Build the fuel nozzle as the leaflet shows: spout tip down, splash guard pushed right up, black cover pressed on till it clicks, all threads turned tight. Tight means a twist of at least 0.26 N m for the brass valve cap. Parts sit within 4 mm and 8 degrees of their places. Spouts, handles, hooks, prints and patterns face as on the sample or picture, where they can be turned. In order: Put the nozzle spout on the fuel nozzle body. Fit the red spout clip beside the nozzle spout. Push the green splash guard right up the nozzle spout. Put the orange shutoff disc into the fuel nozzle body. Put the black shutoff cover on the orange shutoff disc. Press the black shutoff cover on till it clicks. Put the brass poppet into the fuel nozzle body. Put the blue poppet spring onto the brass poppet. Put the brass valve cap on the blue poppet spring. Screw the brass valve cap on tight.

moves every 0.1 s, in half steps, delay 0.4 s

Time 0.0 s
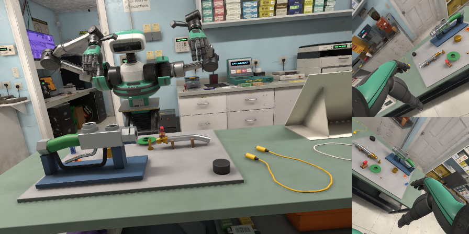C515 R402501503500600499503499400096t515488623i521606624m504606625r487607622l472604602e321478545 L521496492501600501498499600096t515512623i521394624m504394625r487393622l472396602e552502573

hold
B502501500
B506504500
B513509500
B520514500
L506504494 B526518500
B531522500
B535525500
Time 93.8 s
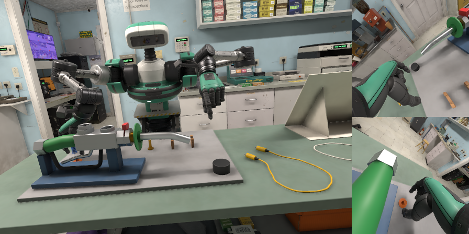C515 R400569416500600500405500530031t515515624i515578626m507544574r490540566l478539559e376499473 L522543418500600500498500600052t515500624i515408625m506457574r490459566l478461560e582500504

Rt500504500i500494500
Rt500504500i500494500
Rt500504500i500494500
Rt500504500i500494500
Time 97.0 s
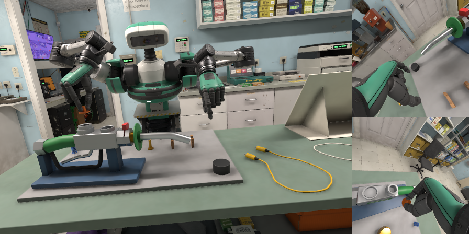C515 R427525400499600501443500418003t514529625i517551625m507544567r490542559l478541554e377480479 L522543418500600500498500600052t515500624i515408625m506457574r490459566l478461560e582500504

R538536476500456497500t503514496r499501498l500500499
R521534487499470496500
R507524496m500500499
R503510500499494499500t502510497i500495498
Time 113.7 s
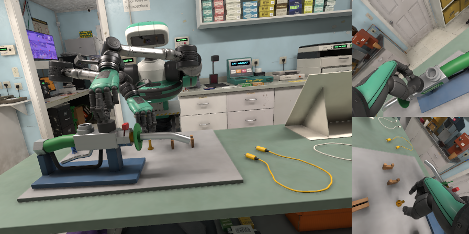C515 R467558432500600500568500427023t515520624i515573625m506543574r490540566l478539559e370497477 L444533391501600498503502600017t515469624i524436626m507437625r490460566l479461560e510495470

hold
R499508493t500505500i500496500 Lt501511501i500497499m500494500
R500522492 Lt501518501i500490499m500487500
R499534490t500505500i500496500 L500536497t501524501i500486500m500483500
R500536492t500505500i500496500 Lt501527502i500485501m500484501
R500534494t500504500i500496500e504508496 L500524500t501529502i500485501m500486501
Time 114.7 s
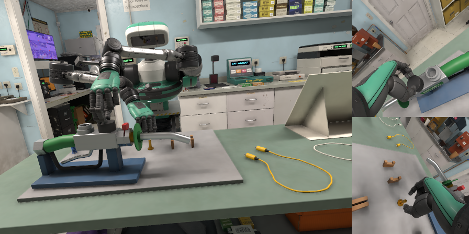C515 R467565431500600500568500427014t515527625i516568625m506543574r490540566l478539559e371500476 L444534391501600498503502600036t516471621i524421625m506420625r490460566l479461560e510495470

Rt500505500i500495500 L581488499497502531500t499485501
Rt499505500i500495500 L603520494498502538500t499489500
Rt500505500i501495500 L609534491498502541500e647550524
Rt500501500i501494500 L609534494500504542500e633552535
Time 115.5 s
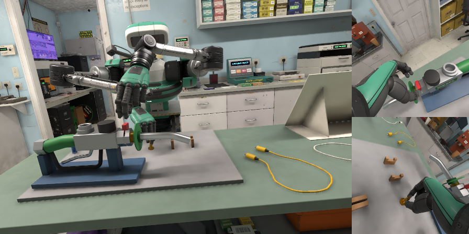C515 R468569430500600500568500427000t515538625i516557626m506544574r490540566l478539559e371501475 L465533390471596496504505600047t515484624i524422625m506422625r490460566l479461560e547502474

R499474499m501500497r500500497 L555520496498502521500
R492450491500506500500m501500497r500500497l500500498 L530510499498502513500
R480432480500512500500m500500497r500500497l500500498 L513504502
R466424466500520500500t501506498i501495498m500500497r500501497l500501498 L503502500501500501500
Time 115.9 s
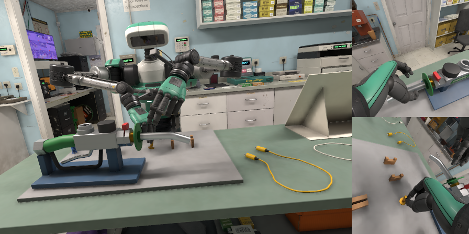C515 R467568431500600500568500427000t515542624i517553625m506544572r490540564l479539558e371501476 L485538389447585497504506600046t515484624i524422625m506422625r490460566l479461560e564512483

R455422454500526500500t501507498i501494498m500500497l500501498e486468517
R450424449501530501500t501508497i501493497m500500497r500501498l500501498e490466515
R450422446501532501500t501509497i501491497m500500497r500501498l500501498e496464513
R451422447500530500500t501510497m500501498l500501498 L500500503
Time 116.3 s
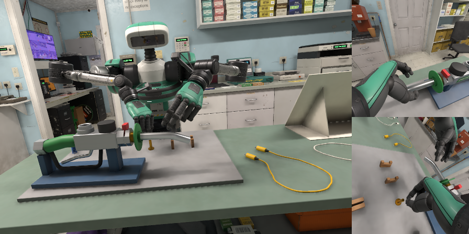C515 R465558428500600500564500423000t515541624i517552625m506544568r490540560l479539555e369496478 L490540389440580496505508600046t515484624i524422625m506422625r490460566l479461560e567514485

R448422447500530500500m500501498r500501498
R447424446500532500500t500502499i500498499l500501499
R448424444499532501500m500500501r499501500l500500501
R445432442500532503500m500499503r500500502l501499502
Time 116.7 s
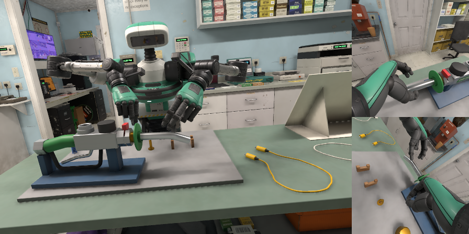C515 R455542417500600500546500411000t515542624i517552625m507544564r490541558l478541552e368490480 L490540389440580497504507600046t515484624i524422625m506422625r490460566l479461560e567515485

R441440437500534500500m500499504r500500503l501499503e518474499
R440464436500534500500
R438494437499532501500m500500502r500500502
R448516447500526503500
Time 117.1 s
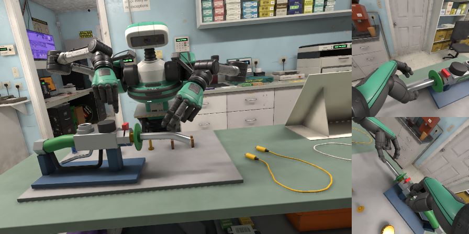C515 R444526406500600500526500403000t515541624i516553625m507545564r490542557l478542552e369485481 L490540389440580497504507600046t515484624i524422625m506422625r490460566l479461560e567514485

R462522461499518501500
R479516479499510501500
R492508491
hold
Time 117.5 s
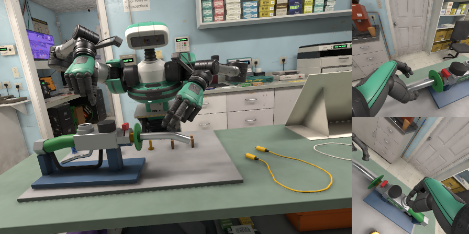C515 R432521393500600500503500400000t515541624i516553625m507544567r490542560l479541554e372484480 L490540389440580497504507600046t515484624i524422625m506422625r490460566l479461560e567515485

hold
hold
hold
R511494514500494500500t500501500i500499500m500500501r500499501l501499501
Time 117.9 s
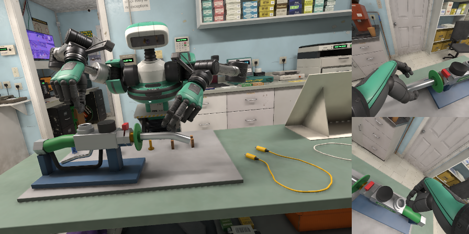C515 R428524389500600500497500400000t515541624i516553625m507544568r490542560l479541554e373485479 L490540389440580497504507600046t515484624i524422625m506422625r490460566l479461560e567515485

R525490529500488500500t500492501i499508501m500500502r500500502l500500502
R543492547500478500500t500482501i499517501r499500503l500500503
R556504560500472500500t500480500i499519500m500500502r499501503l500500503e486494511
R563522567501466499500t500487500m500500502r500500502l500500502
R564540568501464499500m500500502r500500502 L500498500
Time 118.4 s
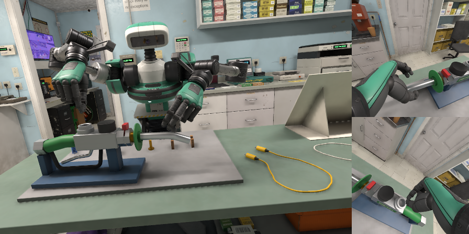C515 R431523392500600500501500400000t515540624i516555625m507544569r490541561l479540555e372485479 L490540389440580497504507600046t515484624i524422625m506422625r490460566l479461560e567515485

R562560566501466499500i500501500m500500504r500499501l500499501
R557566561500466500500r500499501
R555568558500466500500r500499501
R555568558501466499500l501500501e497520494
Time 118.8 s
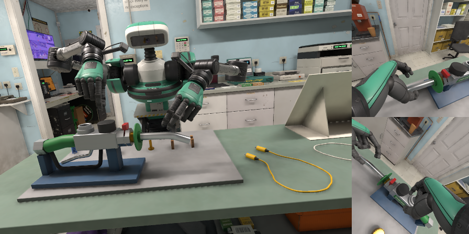C515 R442527405500600500522500403022t515521624i515573625m507544571r490542564l478540558e369485481 L490540389440580497504507600046t515484624i524422625m506422625r490460566l479461560e567514485

R555570558500466497500e503522492
R555570558500466497500e504522490
R550564554500470500500
R545558548500474500500
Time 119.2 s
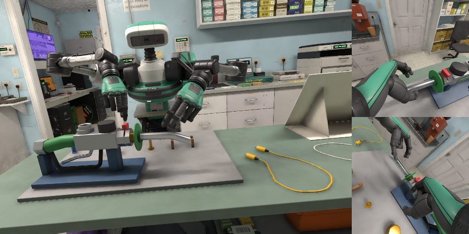C515 R454541417499600500545500411023t515520625i515573625m507544574r490540566l478539559e368490480 L490540389440580497504507600046t515484624i524422625m506422625r490460566l479461560e567514485

R534544537500478500500
R524530527501484499500
R511514511
R504504504
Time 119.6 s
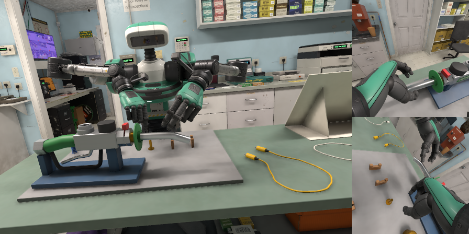C515 R464554427500600500563500422023t515520625i515573625m507544574r490540566l479539560e370495478 L490540389440580497504507600046t515484624i524422625m506422625r490460566l479461560e567514485

hold
hold
R500512500
R501528499
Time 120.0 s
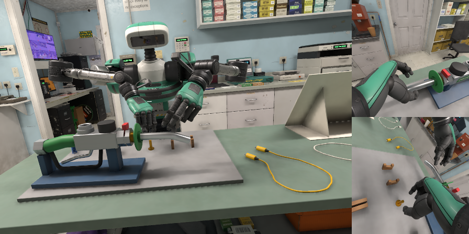C515 R468558431500600500568500427023t515520625i515573625m507544574r490540566l479539560e371497477 L490540389440580497504507600046t515484624i524422625m506422625r490460566l479461560e567514485

R501538499
R503538497
R501534499
R501528501e503506497
R500514503
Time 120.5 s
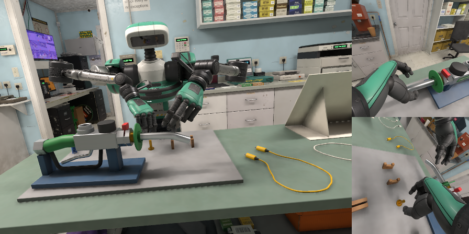C515 R468562431500600500568500427023t515520625i515573625m507544574r490540566l479539560e371499476 L490540389440580497504507600046t515484624i524422625m506422625r490460566l479461560e567514485

hold
hold
R500500500
Rt501503500i500497500
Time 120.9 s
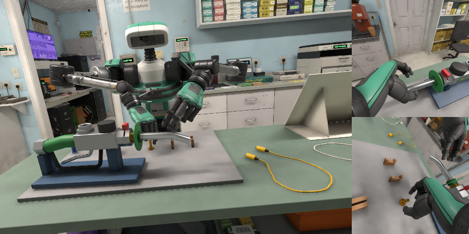C515 R468569431500600500568500427023t515520625i515573625m507544574r490540566l479539560e372501475 L490540389440580497504507600046t515484624i524422625m506422625r490460566l479461560e567514485

Rt501506500i500495500
Rt500506500
Rt500505500i500495500
Rt500505500i500495500
Rt500505500i500495500
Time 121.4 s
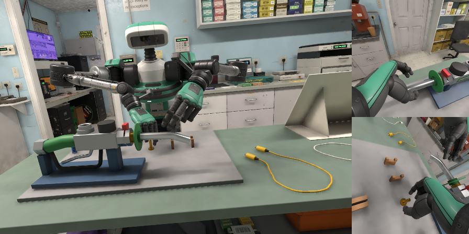C515 R468569431500600500568500427019t515523625i515571625m507544574r490540566l479539560e372501475 L490540389440580497504507600046t515484624i524422625m506422625r490460566l479461560e567514485

Rt500505500i500495500
Rt500505500i500495500
Rt499505500i500495500
Rt500505500i501494500
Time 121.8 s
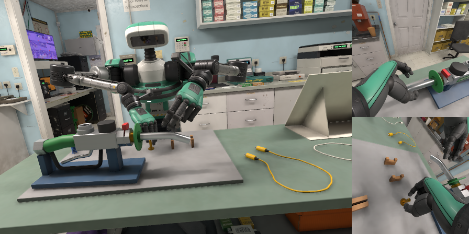C515 R468569431500600500568500427009t515530625i516565626m507544574r490540566l479539560e372501475 L490540389440580497504507600046t515484624i524422625m506422625r490460566l479461560e567514485

Rt500505500i501494500
Rt500502499i500498499
Rt501507498i501494498m500500499r500500499l500500499
Rt501512496i501490496m500500497r500500497l500500497
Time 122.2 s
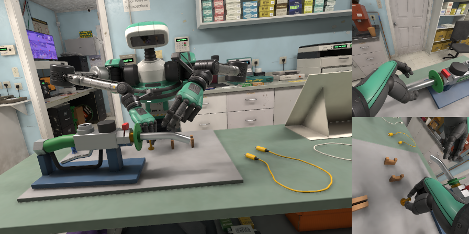C515 R468569431500600500568500427001t515535625i516559626m507544574r490540566l479539560e372501475 L490540389440580497504507600046t515484624i524422625m506422625r490460566l479461560e567514485

Rt501514495i502487495
Rm500500497r500500497l501500497
Ri502487495m500500497r500500497
Rt502513496m500500497l501501498
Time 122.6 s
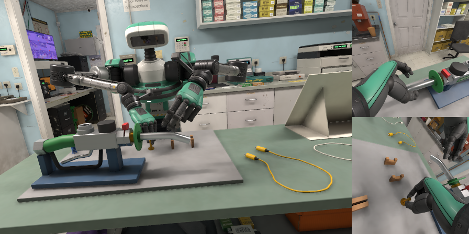C515 R468569431500600500568500427000t515536625i516557626m507544573r490540565l479539559e372501475 L490540389440580497504507600046t515484624i524422625m506422625r490460566l479461560e567514485

Rm500500497r500500497l500500498
hold
Rm500500497r500501497l500500498
hold
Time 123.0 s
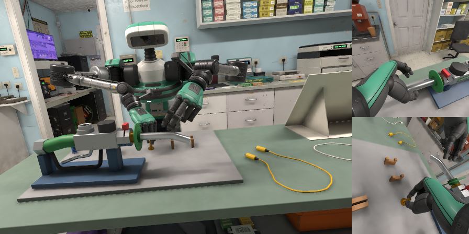C515 R468569431500600500568500427000t514537624i516557625m507544569r490540561l479540555e372501475 L490540389440580497504507600046t515484624i524422625m506422625r490460566l479461560e567514485

Rm500500497r500501498l500501498
hold
Rm500500497r500501499
hold
Rm500501499r500501499l500501499
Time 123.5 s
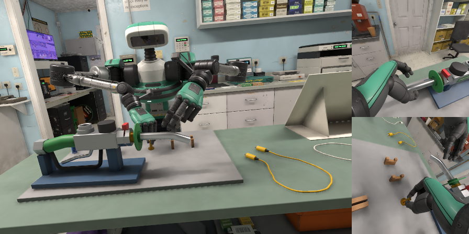C515 R468569431500600500568500427000t515537624i516557625m507544565r490541557l478540552e372501475 L490540389440580497504507600046t515484624i524422625m506422625r490460566l479461560e567514485

hold
hold
R500492500
R500484500
R499466499
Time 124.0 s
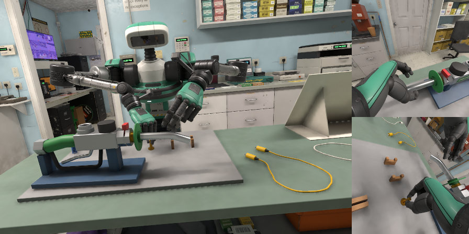C515 R468569431500600500568500427000t515537624i516557625m507545563r490542556l478542551e372501475 L490540389440580497504507600046t515484624i524422625m506422625r490460566l479461560e567514485

R496450496500502500500
R480430480500512500500
R465420464500522500500e487466515
R450412449500530500500e483464520
R444414443500532500500e489466517
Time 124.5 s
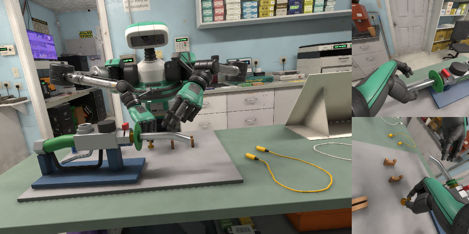C515 R468564430500600500568500427000t515537624i516557625m507545563r490542556l478542551e371499476 L490540389440580497504507600046t515484624i524422625m506422625r490460566l479461560e567514485

R441414440499534501500e491470514
R441416440500536503500e500468511
R441414437501536501500e501470510
R441416437500536500500e508470506
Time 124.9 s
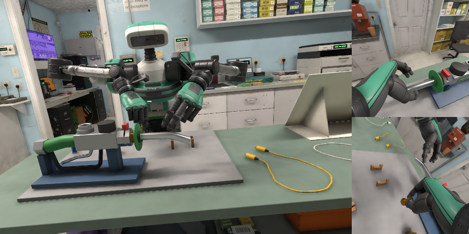C515 R460548423500600500556500417000t515537624i516557625m507545563r490542556l478542551e368492479 L490540389440580497504507600046t515484624i524422625m506422625r490460566l479461560e567514485

R437422436500536500500
R433436432499538501500
R430466429500538503500
R433498432500536503500t503514496r499501500
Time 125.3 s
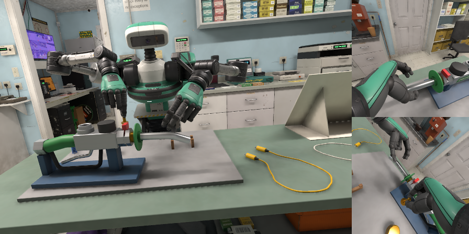C515 R448531410501600501533500406000t515537624i516557625m507545563r490542556l478542551e369486481 L490540389440580497504507600046t515484624i524422625m506422625r490460566l479461560e567514485

R447518446500526500500
R464520463499518501500
R482512481
hold
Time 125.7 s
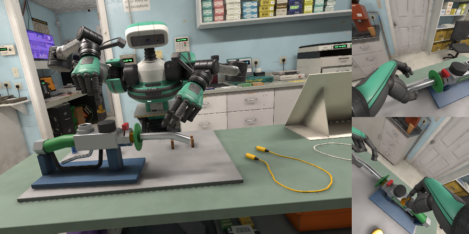C515 R435520396500600501508501400000t515537624i516557625m507545563r490542556l478542551e372484480 L490540389440580497504507600046t515484624i524422625m506422625r490460566l479461560e567514485

hold
R501498501499500499500
hold
R500500503
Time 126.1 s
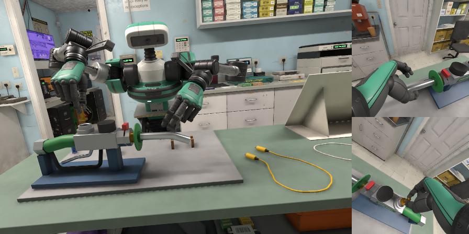C515 R428524389500600501497501400000t515537625i516557625m507545563r490543556l478542551e373485479 L490540389440580497504507600046t515484624i524422625m506422625r490460566l479461560e567514485

R500506506497500500500e496494504
R500510506494500500500
R499514507493500499500
R500518506
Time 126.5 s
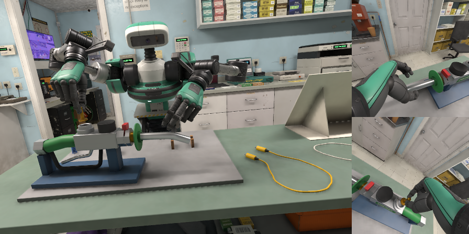C515 R428524389500600500497500400000t515537625i516557625m507545563r490543556l478542551e373486479 L490540389440580497504507600046t515484624i524422625m506422625r490460566l479461560e567514485

R500524503
R500526500
R500526500
R499522501
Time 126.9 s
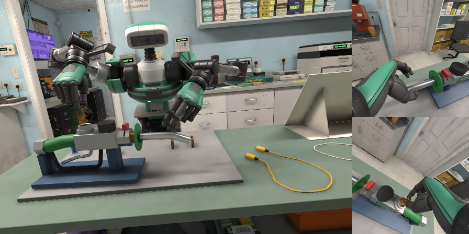C515 R428526390501600496497496400000t515537625i516557625m507545563r490543556l478542551e370486480 L490540389440580497504507600046t515484624i524422625m506422625r490460566l479461560e567514485

R499514501
hold
hold
hold
